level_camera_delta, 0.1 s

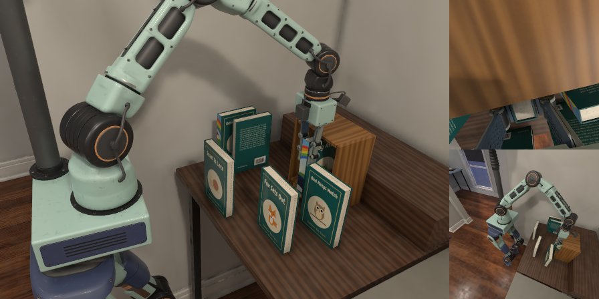R 241 594 931, 0 100 0, 48 0 -88, 25. Base. Camera 752, 1 53 85, 100 -2 0

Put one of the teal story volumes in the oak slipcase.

R500500500500500500513
